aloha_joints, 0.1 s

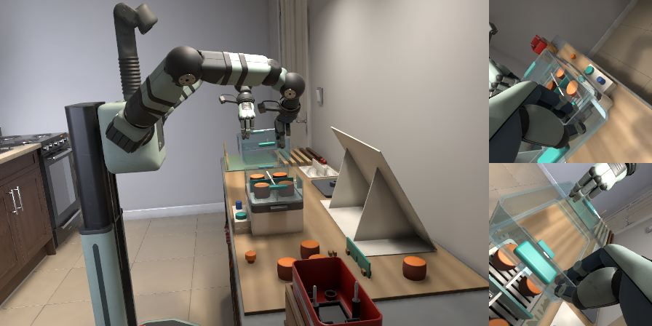R joints 137 37 37 82 28 -64 -109, 516 -204 251, -1 1 -100, -1 100 1, 0, tips 13 34 104, 20 45 106, 5 45 105, -8 36 47. L joints 130 29 69 106 37 -35 -81, 425 3 253, 0 3 -100, -1 100 3, 0, tips 12 -34 103, 19 -45 106, 5 -45 105, -8 -36 47. Torso joints 754. Base. Camera 320 -1287 462, 7 97 -23, 99 -9 -6
[2.274, 0.505, 1.196, 1.851, 0.640, -0.615, -1.416, 0.00, 0.012, -0.034, 0.103, 0.019, -0.045, 0.106, 0.005, -0.045, 0.105, -0.008, -0.036, 0.047, 2.397, 0.641, 0.650, 1.439, 0.494, -1.112, -1.903, 0.00, 0.013, 0.034, 0.104, 0.020, 0.045, 0.106, 0.005, 0.045, 0.105, -0.008, 0.036, 0.047, 0.754, 0.000, 0.000, 0.000]

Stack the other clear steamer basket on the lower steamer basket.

[2.248, 0.363, 1.226, 1.759, 0.615, -0.594, -1.348, 0.00, 0.015, -0.048, 0.098, 0.017, -0.033, 0.101, 0.005, -0.036, 0.101, -0.008, -0.035, 0.048, 2.425, 0.659, 0.527, 1.354, 0.476, -1.211, -2.003, 0.00, 0.014, 0.050, 0.097, 0.018, 0.036, 0.102, 0.005, 0.039, 0.102, -0.008, 0.035, 0.048, 0.754, 0.000, 0.000, 0.000]
